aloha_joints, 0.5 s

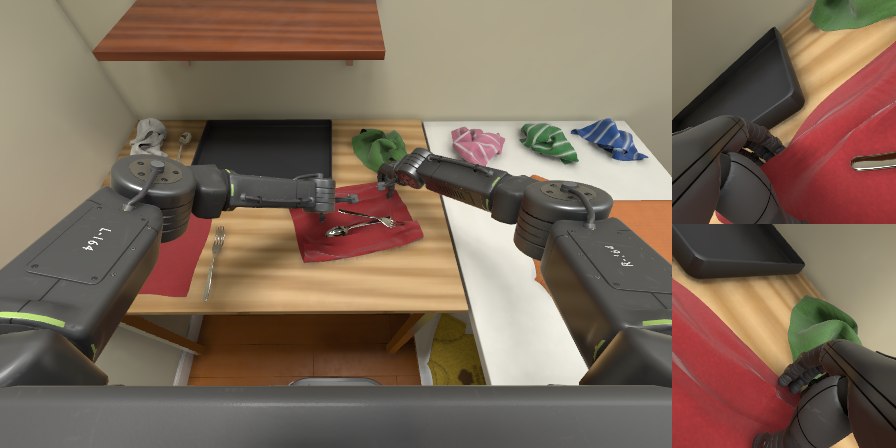R joints 65 23 -97 54 55 -30 37, 656 -143 863, 0 0 -100, 97 26 0, 48, tips 13 12 105, 17 71 106, 3 73 105, -11 73 102, -23 74 92. L joints 72 11 -114 70 37 -59 104, 588 47 863, 1 0 -100, -97 -26 -1, 65, tips 12 0 105, 18 -78 106, 3 -78 105, -11 -78 103, -23 -78 90. Torso joints 846. Base. Head 0 57. Camera 125 -1 1503, 54 0 -84, 0 -100 0
[1.251, 0.195, -1.998, 1.214, 0.642, -1.035, 1.811, 0.81, 0.012, 0.000, 0.105, 0.018, -0.078, 0.106, 0.003, -0.078, 0.105, -0.011, -0.078, 0.103, -0.023, -0.078, 0.090, 1.128, 0.398, -1.688, 0.936, 0.966, -0.519, 0.654, 0.60, 0.013, 0.012, 0.105, 0.017, 0.071, 0.106, 0.003, 0.073, 0.105, -0.011, 0.073, 0.102, -0.023, 0.074, 0.092, 0.846, 0.000, 0.000, 0.000, -0.001, 0.999]

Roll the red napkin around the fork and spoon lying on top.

[1.249, 0.193, -1.998, 1.211, 0.641, -1.035, 1.811, 0.81, 0.012, 0.000, 0.105, 0.018, -0.078, 0.106, 0.003, -0.079, 0.105, -0.010, -0.078, 0.103, -0.023, -0.080, 0.090, 1.128, 0.397, -1.688, 0.934, 0.968, -0.518, 0.653, 0.44, 0.013, 0.017, 0.104, 0.017, 0.064, 0.106, 0.003, 0.063, 0.105, -0.011, 0.060, 0.102, -0.023, 0.061, 0.092, 0.846, 0.000, 0.000, 0.000, -0.001, 0.998]
